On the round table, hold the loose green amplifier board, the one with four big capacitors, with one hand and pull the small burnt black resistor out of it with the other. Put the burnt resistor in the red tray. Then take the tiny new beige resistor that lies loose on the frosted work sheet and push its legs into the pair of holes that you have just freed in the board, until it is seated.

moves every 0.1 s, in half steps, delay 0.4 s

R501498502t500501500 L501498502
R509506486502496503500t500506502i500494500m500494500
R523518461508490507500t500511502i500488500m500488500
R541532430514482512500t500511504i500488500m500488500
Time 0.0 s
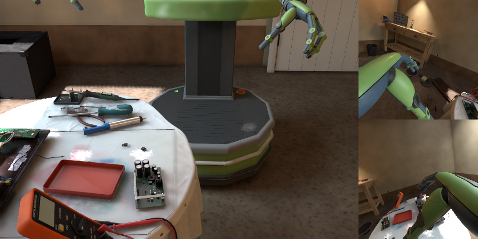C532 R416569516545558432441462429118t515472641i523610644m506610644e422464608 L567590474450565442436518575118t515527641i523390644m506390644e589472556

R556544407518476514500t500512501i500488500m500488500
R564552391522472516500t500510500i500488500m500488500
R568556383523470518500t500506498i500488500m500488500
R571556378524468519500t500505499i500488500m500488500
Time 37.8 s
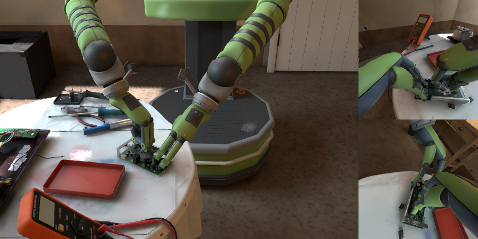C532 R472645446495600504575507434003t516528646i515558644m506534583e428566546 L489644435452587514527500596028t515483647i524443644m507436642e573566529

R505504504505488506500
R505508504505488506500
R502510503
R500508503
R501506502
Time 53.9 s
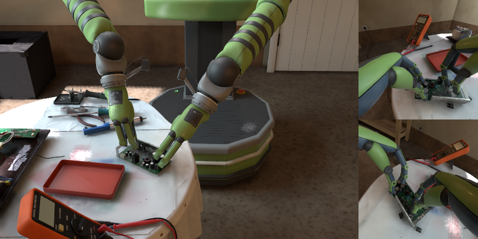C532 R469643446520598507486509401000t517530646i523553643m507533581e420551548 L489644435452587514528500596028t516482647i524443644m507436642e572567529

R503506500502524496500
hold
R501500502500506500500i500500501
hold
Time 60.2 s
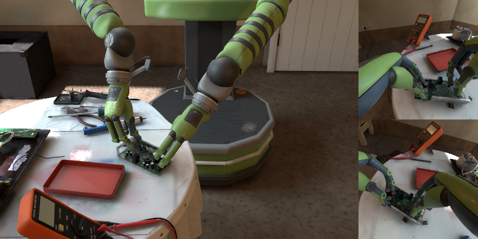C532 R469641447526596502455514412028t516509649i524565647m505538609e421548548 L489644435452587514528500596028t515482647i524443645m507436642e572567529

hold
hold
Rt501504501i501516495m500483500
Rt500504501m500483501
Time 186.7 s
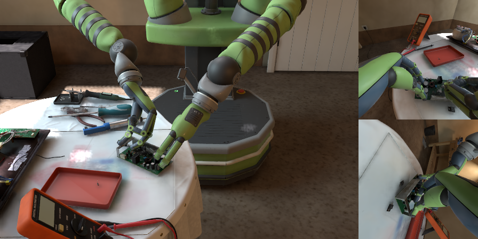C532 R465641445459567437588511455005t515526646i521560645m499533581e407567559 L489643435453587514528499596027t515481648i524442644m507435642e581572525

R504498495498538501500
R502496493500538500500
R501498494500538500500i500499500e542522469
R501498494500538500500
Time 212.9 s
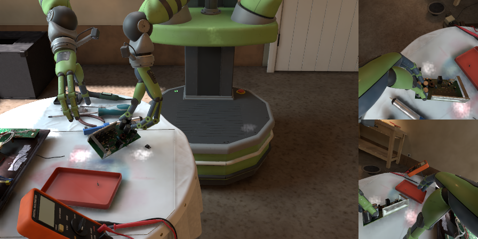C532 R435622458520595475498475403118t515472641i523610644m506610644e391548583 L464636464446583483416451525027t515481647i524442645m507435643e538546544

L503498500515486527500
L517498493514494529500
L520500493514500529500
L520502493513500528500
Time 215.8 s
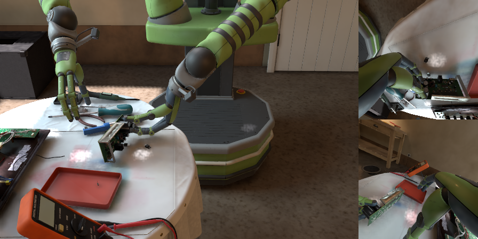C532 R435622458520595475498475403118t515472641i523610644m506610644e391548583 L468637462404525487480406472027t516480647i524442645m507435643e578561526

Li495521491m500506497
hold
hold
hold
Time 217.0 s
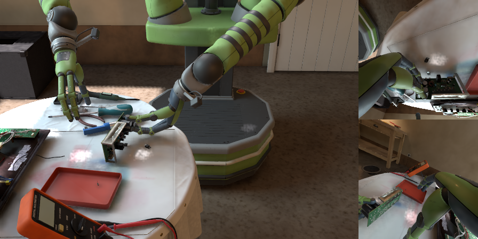C532 R435622458520595475498475403118t515472641i523610644m506610644e391548583 L468637462403519487486406470027t516480647i521441645m507435642e581564525

L513496498510500530500
L512496496510500530500t501474499
L510496497510500527500
L510496500508500524500
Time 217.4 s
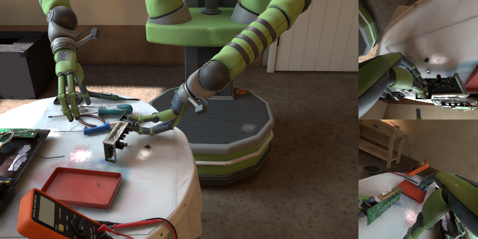C532 R435622458520595475498475403118t515472641i523610644m506610644e391548583 L469636462401507487498407465027t516480647i521441645m507435642e586572525

L507498500505500516500
hold
hold
L501496502
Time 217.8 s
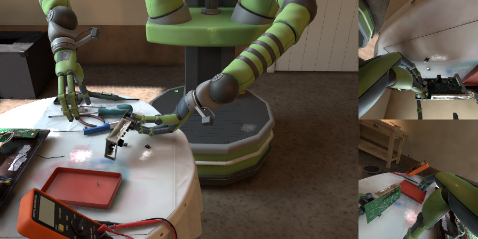C532 R435622458520595475498475403118t515472641i523610644m506610644e391548583 L471635461401492487512410459027t514480647i521441645m507435642e590581525

hold
hold
L503496500511500502500
L504496499521498505500
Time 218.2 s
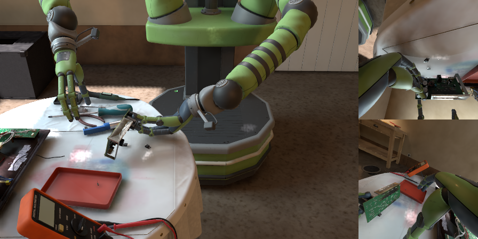C532 R435622458520595475498475403118t515472641i523610644m506610644e391548583 L471635461402489487516411458027t514480647i521441645m507435642e591583525

L505498496529498506500
L504496495532498506500
L502490493532498506500
L501482492532498506500
L501476492532496506500
L500476493532496503500
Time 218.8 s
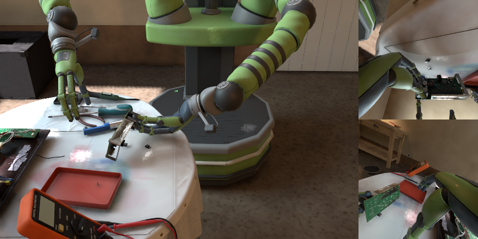C532 R435622458520595475498475403118t515472641i523610644m506610644e391548583 L472635460402488484518418446027t514480647i521441645m507435642e588585525

L501474492532496503500
L500476493532496503500
L500476493532494506500
L500478493529492506500e488514504
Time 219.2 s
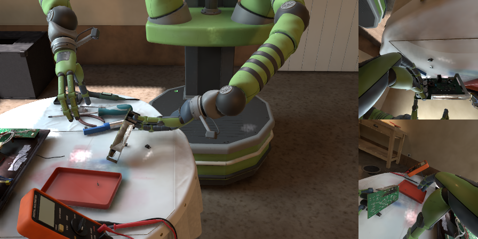C532 R435622458520595475498475403118t515472641i523610644m506610644e391548583 L472632458403489480522430432027t514480647i521441645m507435642e584587526

L502484496523492508500e500518503
L503490500517492510500
L504498505511492512500
L505500506507492512500
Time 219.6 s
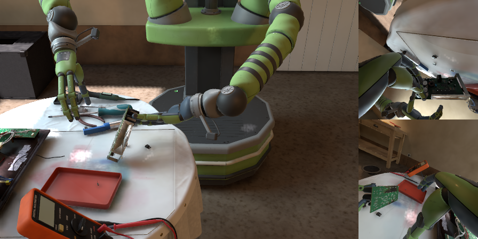C532 R435622458520595475498475403118t515472641i523610644m506610644e391548583 L472629456403491476525443422027t514480647i521441645m507435642e581587526

hold
L502498503502498506500
hold
L501498502
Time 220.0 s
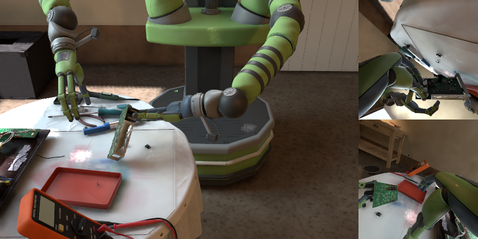C532 R435622458520595475498475403118t515472641i523610644m506610644e391548583 L472628456405488470532453418027t514480647i521441645m507435642e584590527

hold
Lt501474499i499520492m499506498
hold
hold
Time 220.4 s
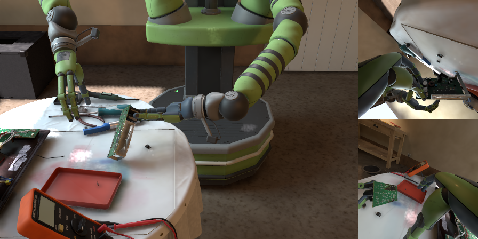C532 R435622458520595475498475403118t515472641i523610644m506610644e391548583 L472628456406486469534455418027t514480647i521441645m507435642e585591527

hold
hold
Lt505471499i495523492m500510498
hold
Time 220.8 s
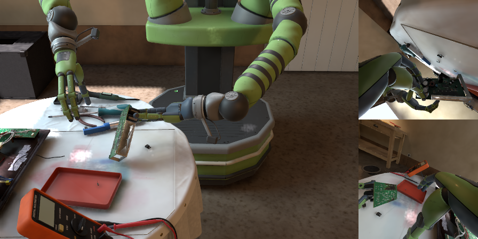C532 R435622458520595475498475403118t515472641i523610644m506610644e391548583 L472628456406486469534455418027t513480647i524442645m506435642e585591527

hold
hold
Lt505470498i496523489
hold
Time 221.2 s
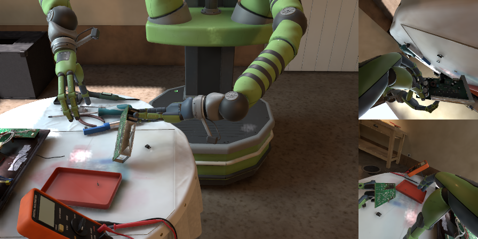C532 R435622458520595475498475403118t515472641i523610644m506610644e391548583 L472628456406486469534455418026t512479647i524442645m506436643e585591527

hold
hold
hold
hold
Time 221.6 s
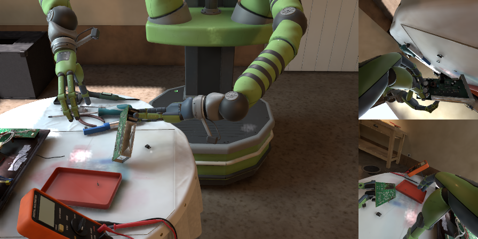C532 R435622458520595475498475403118t515472641i523610644m506610644e391548583 L472628456406486469534455418026t513480647i524443646m506437643e585591527

Lt506469498i496523490
hold
hold
Lt506468498i494524489m500510496
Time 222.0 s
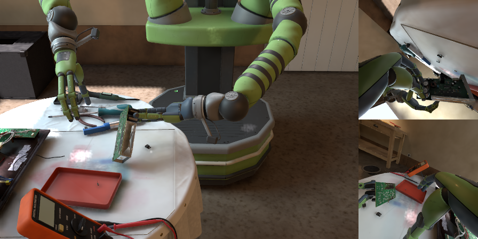C532 R435622458520595475498475403118t515472641i523610644m506610644e391548583 L472628456406486469534455418026t513480647i524443645m506437643e585591527

hold
hold
hold
hold
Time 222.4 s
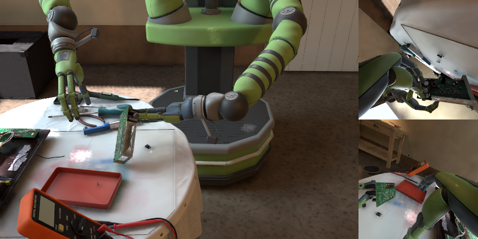C532 R435622458520595475498475403118t515472641i523610644m506610644e391548583 L472628456406486469534455418025t514480647i526443646m506437643e585591527

hold
Lt506467498i492525489
hold
hold
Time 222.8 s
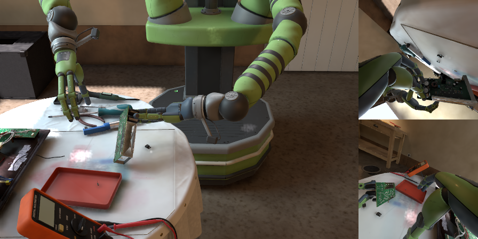C532 R435622458520595475498475403118t515472641i523610644m506610644e391548583 L472628456406486469534455418025t514480647i527444646m506437643e585591527

hold
hold
hold
hold
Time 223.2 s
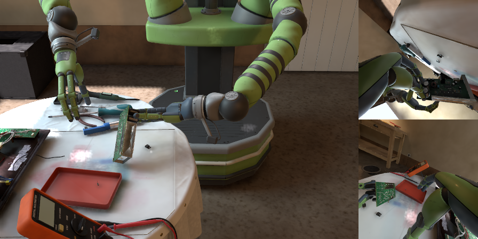C532 R435622458520595475498475403118t515472641i523610644m506610644e391548583 L472628456406486469534455418026t514480647i523443646m505437643e585591527

hold
Lt508467498i496526488
hold
hold
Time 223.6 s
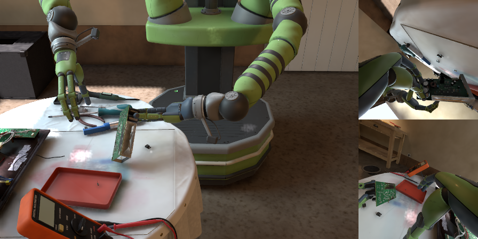C532 R435622458520595475498475403118t515472641i523610644m506610644e391548583 L472628456406486469534455418026t514480647i523443646m505437643e585591527

L501496502488506494500
L500496503477510485500
L498494504467514479500
L499492506463516477500
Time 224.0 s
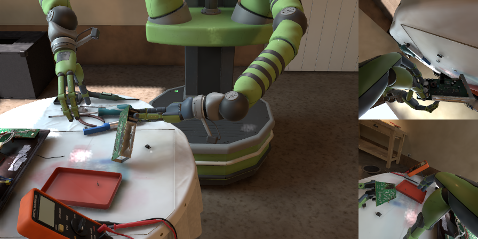C532 R435622458520595475498475403118t515472641i523610644m506610644e391548583 L472628456406486469534455418026t515480647i524443646m506437643e585591527

R501496502 L498494507462516476500
L497496510461514474500
L496502511461512474500t502467498i495527488
L496506511461510474500
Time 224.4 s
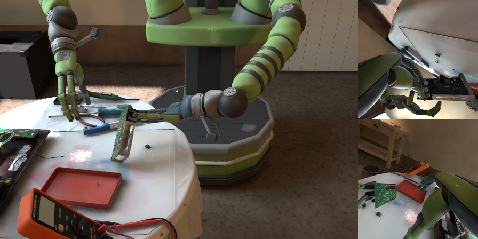C532 R435622458520595475498475403118t515472641i523610644m506610644e391548583 L472628457404490476525442423026t517481647i524443646m506438643e583586526

L494510512464508475500
L495512514465506476500t504467498i490527487
L497514512464506475500
L501512512463504473500
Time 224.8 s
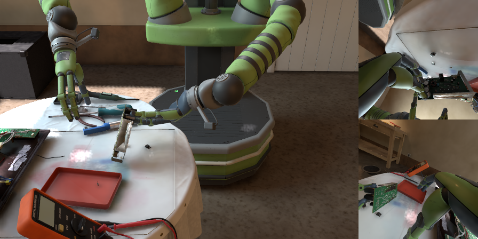C532 R435622458520595475498475403118t515472641i523610644m506610644e391548583 L471629458401500485509423437025t517481647i527443646m506438643e582578525

L504506509461504471500
L508500507465502469500e495432506
L505494504471502464500e471430511
L504492499477502462500
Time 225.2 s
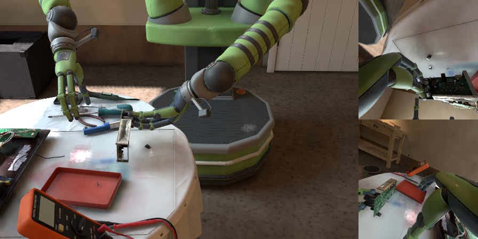C532 R435622458520595475498475403118t515472641i523610644m506610644e391548583 L470632460401512488495411454025t516480647i522442646m505438643e582569525

L502486496482504461500t501467497i498527487
L505486494484508462500
L512484489484516465500
L519484481485526469500
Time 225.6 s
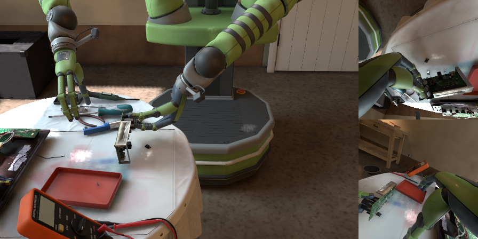C532 R435622458520595475498475403118t515472641i523610644m506610644e391548583 L471634461405528486477407472025t517480647i521442646m506438643e579557526

L522488479485532473500
L522492479487536475500
L523492481485536476500
L523492481482538476500
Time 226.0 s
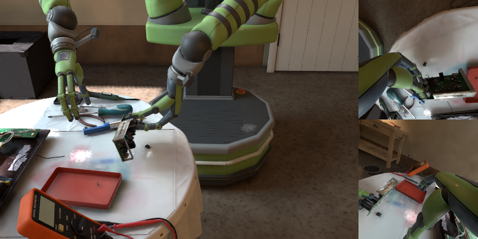C532 R435622458520595475498475403118t515472641i523610644m506610644e391548583 L472633460412546488456412483025t516480647i524443646m506438643e570551529

L525492479479538478500
L523492481480536480500
L521494482479536481500
L521494482480536483500
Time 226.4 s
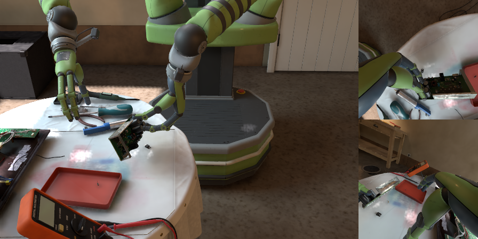C532 R435622458520595475498475403118t515472641i523610644m506610644e391548583 L476633457419558501442419500025t516480647i524443646m506438643e563554530

L520496483478536484500t502467498i495527487m500509497
L521496482477536485500
L521498482475536486500
L524498482475536486500t505466498i490529486m500510497
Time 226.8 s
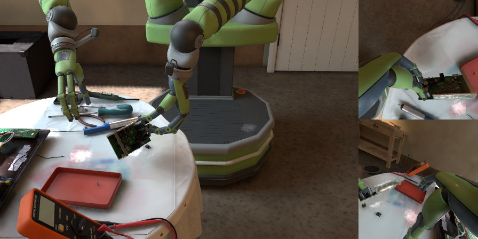C532 R435622458520595475498475403118t515472641i523610644m506610644e391548583 L480632453428569511435428523025t515480647i524443646m506438643e559556531

L523498483474536489500t508467498i489529486m500511497
L524498482474536492500
L524498482474536492500t510467497m500513495
L525500479472538493500
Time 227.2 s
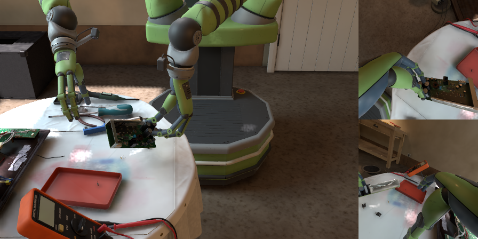C532 R435622458520595475498475403118t515472641i523610644m506610644e391548583 L484633451438577516436438546021t511478647i529445645m506439643e558555532

L525500479474538495500
L525502479472538496500
L523502478473540497500e540496490
L525502477472540499500
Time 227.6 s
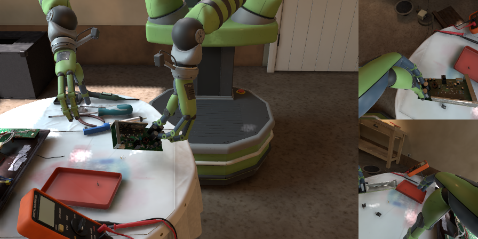C532 R435622458520595475498475403118t515472641i523610644m506610644e391548583 L489634447447583516446452569024t513480647i524444647m505439644e562550531

L525504477474538502500
L522502476475538503500
L523504473475538503500
L524506472474540505500
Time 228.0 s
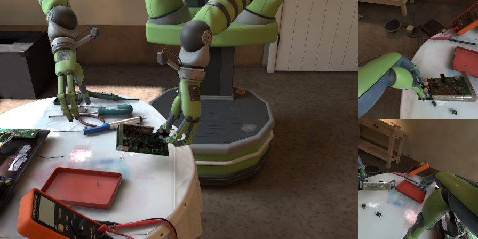C532 R435622458520595475498475403118t515472641i523610644m506610644e391548583 L492634443452587515461464585024t514480647i524444647m505439644e568548530

L521506472475542506500
L522506469477540509500
L519504469480538510500
L517504470480538510500
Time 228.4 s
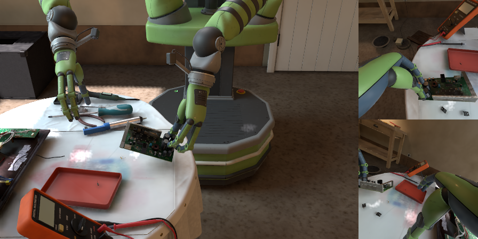C532 R435622458520595475498475403118t515472641i523610644m506610644e391548583 L496636439455588513482477596024t514480647i524444647m505439644e575550528

L515504467481540511500
L514504465483540510500t508464497i494531483
L513504473489528508500
hold
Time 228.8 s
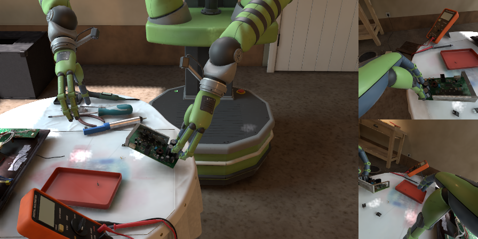C532 R435622458520595475498475403118t515472641i523610644m506610644e391548583 L499637433454588512506489599024t514480647i524444647m505439644e583558526

hold
hold
hold
hold
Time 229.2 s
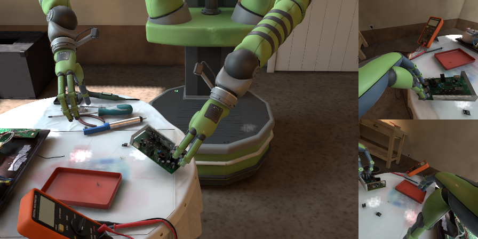C532 R435622458520595475498475403118t515472641i523610644m506610644e391548583 L501638428453587514526499597024t515480647i524444647m505439644e584571525

R517506493507508502500t500505502i500494500m500495500
R533512483512516506500t500510502i500489500m500489500
R548518474516522508500t500512502i500489500m500489500
R550518470516524511500t500509503i500489500m500489500 L504498502
R552520469517526513500t500511500i500489499m500489499
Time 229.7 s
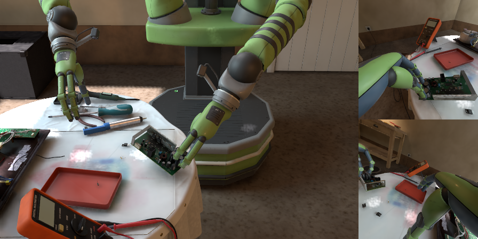C532 R435622458520595475498475403118t515472641i523610644m506610644e391548582 L501638428452587514527499596024t515480647i524444647m505439644e584571525

R553520468517526513500i500489500m500488500e559516422
R553522468518526511500t500510499i500488500m500488500 L501496502t506463497i493532483m501512494
R553522468518526511500t500506500i500488500m500488500
R552524469517524513500i500488500m500488500
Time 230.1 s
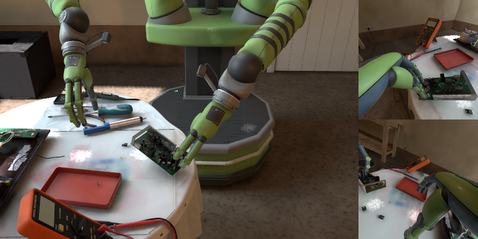C532 R442626454513597482487484402097t515484644i523596644m506597644e398549572 L501638428453587514527499596024t515480647i524444647m505439644e585571525

R550528470516522511500t500507499i500488500m500488500
R547532473513518511500t500507501i500488500m500488500 Li491532482m500511494
R541536475510514507500t499510502i500488500m500488500
R536540478t500512502i500488500m500488500
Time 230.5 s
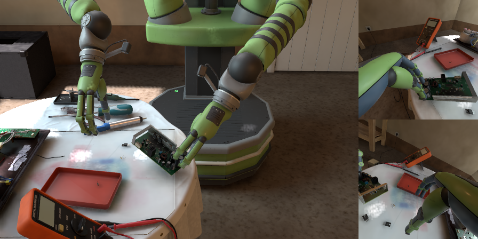C532 R451631449504600492471494405069t515495645i523579644m506579644e409552559 L501638428452587514527499596024t515480647i526445646m506439644e584571525

R530542480502504503500t500511501i500488500m500488500
R525538487t500510501i500495500m500494500
R517530490498502501500t500510500i500495500m500495500e520530483
R511516494t500511500e510524490
